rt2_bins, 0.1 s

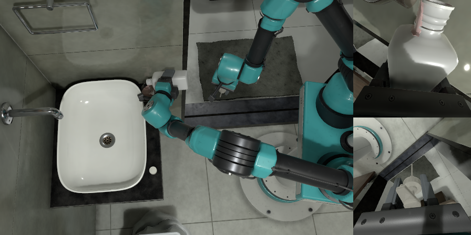R 484 -154 819, 0 0 -100, 97 -26 1, 33. L 693 -130 883, -14 -91 -39, 21 -41 89, 64. Camera 576 433 2077, 6 -32 -94, -99 -15 -1

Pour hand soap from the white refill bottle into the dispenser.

0 128 128 128 128 128 128 178 128 128 128 128 128 128 89
